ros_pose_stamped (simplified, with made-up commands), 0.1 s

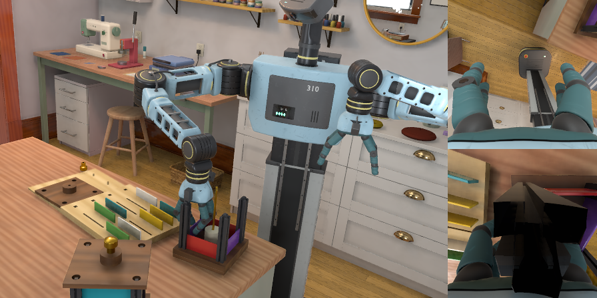R 475 -189 65, 0 0 -100, 16 99 0, 13, tips 19 -15 131, 19 15 131, -19 15 131, -19 -15 131. L 370 169 277, 0 0 -100, 0 -100 0, 112, tips 19 66 131, 19 -66 131, -19 -66 131, -19 66 131. Base. Camera 1513 147 712, -90 -24 -36, -28 96 8
right_pose: {position: {x: 0.4748, y: -0.1888, z: 0.0650}, orientation: {x: -0.079, y: -0.997, z: -0.002, w: 0.001}}
right_gripper: {position: 0.0133}
right_thumb: {thumb_x: 0.0185, thumb_y: -0.0147, thumb_z: 0.1308}
right_index: {index_x: 0.0186, index_y: 0.0148, index_z: 0.1312}
right_middle: {middle_x: -0.0186, middle_y: 0.0151, middle_z: 0.1310}
right_ring: {ring_x: -0.0186, ring_y: -0.0148, ring_z: 0.1308}
left_pose: {position: {x: 0.3699, y: 0.1692, z: 0.2773}, orientation: {x: -1.000, y: 0.000, z: 0.001, w: 0.000}}
left_gripper: {position: 0.1117}
left_thumb: {thumb_x: 0.0186, thumb_y: 0.0661, thumb_z: 0.1310}
left_index: {index_x: 0.0186, index_y: -0.0661, index_z: 0.1310}
left_middle: {middle_x: -0.0186, middle_y: -0.0661, middle_z: 0.1310}
left_ring: {ring_x: -0.0186, ring_y: 0.0661, ring_z: 0.1310}
base: {forward: 0.0000, left: 0.0000, turn_left: 0.000}

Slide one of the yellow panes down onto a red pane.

right_pose: {position: {x: 0.4759, y: -0.1888, z: 0.0854}, orientation: {x: -0.079, y: -0.997, z: -0.002, w: 0.001}}
right_gripper: {position: 0.0137}
right_index: {index_x: 0.0186, index_y: 0.0152, index_z: 0.1311}
right_middle: {middle_x: -0.0186, middle_y: 0.0148, middle_z: 0.1310}
right_ring: {ring_x: -0.0186, ring_y: -0.0156, ring_z: 0.1308}
left_pose: {position: {x: 0.3699, y: 0.1692, z: 0.2773}, orientation: {x: -1.000, y: 0.000, z: 0.000, w: 0.001}}
base: {forward: -0.0002, left: -0.0001, turn_left: 0.000}
